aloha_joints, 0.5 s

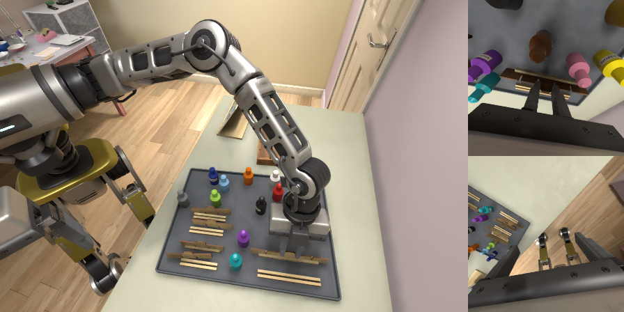R joints 115 11 -90 86 114 -96 76, 403 16 267, 0 0 -100, 0 -100 0, 110. L joints -66 141 23 66 -28 46 124, 566 365 48, 20 -22 -96, 72 69 0, 23. Torso joints 376. Base. Camera 623 184 560, -54 38 -75, 62 79 -4
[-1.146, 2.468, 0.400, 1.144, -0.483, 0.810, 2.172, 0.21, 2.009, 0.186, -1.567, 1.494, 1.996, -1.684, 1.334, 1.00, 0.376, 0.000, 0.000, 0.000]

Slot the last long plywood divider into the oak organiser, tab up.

[-1.036, 2.471, 0.370, 1.163, -0.482, 0.886, 2.195, 0.00, 2.009, 0.186, -1.567, 1.494, 1.996, -1.684, 1.334, 1.00, 0.376, 0.000, 0.000, 0.000]
